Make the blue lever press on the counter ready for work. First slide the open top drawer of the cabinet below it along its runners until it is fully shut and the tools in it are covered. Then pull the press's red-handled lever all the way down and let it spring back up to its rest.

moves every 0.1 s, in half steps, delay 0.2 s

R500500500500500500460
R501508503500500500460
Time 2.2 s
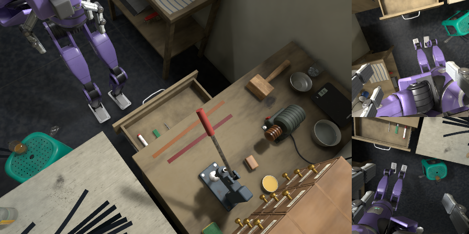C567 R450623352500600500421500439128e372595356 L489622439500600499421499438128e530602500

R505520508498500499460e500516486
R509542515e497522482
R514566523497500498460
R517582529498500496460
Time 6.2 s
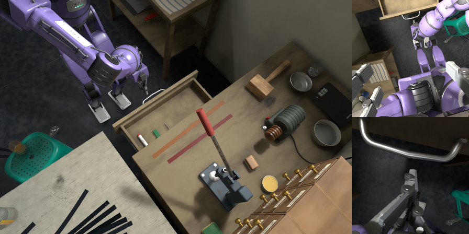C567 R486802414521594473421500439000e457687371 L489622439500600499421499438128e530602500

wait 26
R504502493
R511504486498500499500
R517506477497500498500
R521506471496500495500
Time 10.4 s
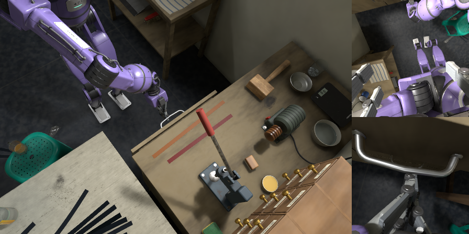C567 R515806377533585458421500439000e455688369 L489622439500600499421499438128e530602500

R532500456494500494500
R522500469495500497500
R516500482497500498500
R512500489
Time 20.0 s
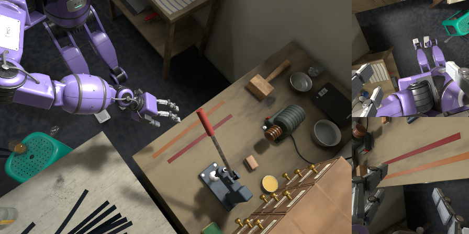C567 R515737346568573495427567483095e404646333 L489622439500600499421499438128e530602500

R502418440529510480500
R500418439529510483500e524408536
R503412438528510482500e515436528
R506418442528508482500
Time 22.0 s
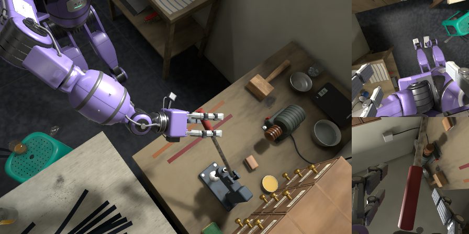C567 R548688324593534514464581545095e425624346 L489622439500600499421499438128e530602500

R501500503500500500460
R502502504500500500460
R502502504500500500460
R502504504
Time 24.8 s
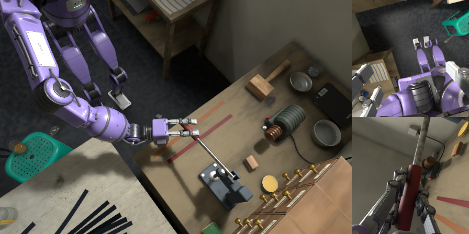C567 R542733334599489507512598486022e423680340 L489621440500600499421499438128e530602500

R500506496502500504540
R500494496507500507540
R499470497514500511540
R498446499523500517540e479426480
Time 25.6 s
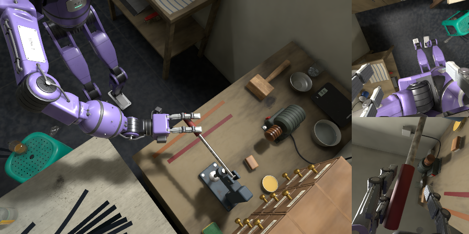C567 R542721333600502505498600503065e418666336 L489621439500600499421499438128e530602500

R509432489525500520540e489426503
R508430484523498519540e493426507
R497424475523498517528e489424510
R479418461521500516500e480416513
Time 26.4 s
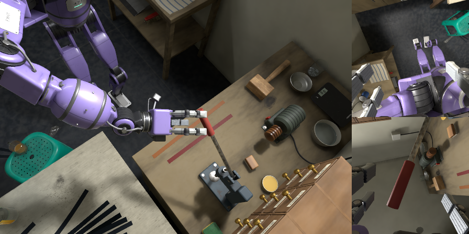C567 R535690324596526510472589535127e409630338 L489622439500600499421499438128e530601501

R409474476e411480499
R419476478
R442486487
R465492492
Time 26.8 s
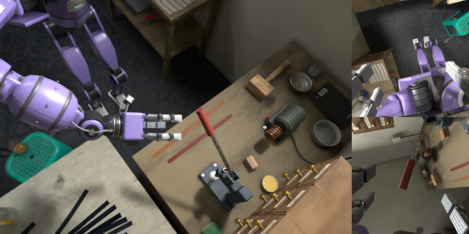C567 R514683317596527510471588537127e391622338 L489621439500600499421499438128e530602500

R486496496
hold
hold
hold
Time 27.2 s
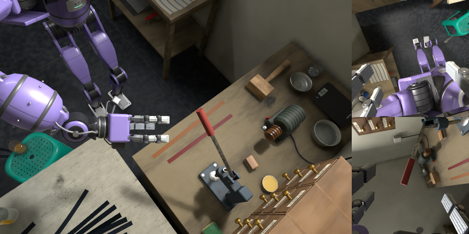C567 R507681316596527511471588537127e383619339 L489622439500600499421499438128e530602500

hold
R500502500
hold
R500500500
hold
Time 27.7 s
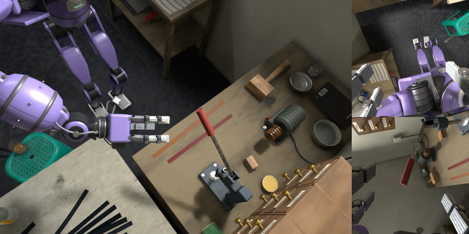C567 R507681316596527511470588537127e383619339 L489622439500600499421499438128e530602500

hold
hold
hold
hold
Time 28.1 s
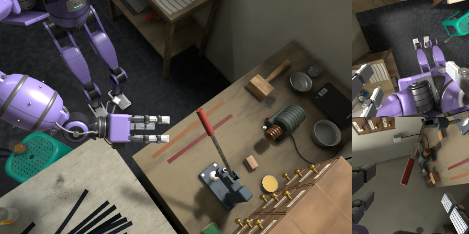C567 R507681316596527511471588537127e383619339 L489622439500600499421499438128e530602500

hold
hold
hold
hold
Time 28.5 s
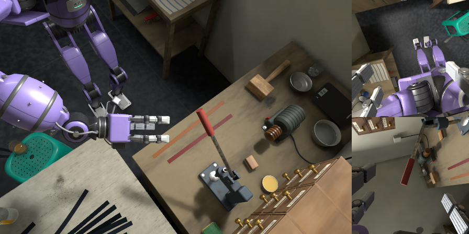C567 R507681316596527511471588537127e383619339 L489622439500600499421499438128e530602500

done
